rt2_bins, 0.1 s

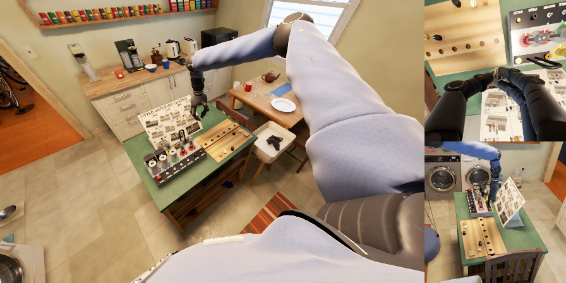R 913 -162 1081, 1 0 -100, -19 98 0, 6, tips 0 -15 176, 15 13 178, -15 15 178. Base. Head -17 49. Camera 149 -13 1713, 62 -20 -76, -29 -96 1

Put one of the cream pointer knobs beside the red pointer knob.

0 118 138 128 130 128 158 255 128 128 128 128 128 128 128 128 128 128 128 128 128 128
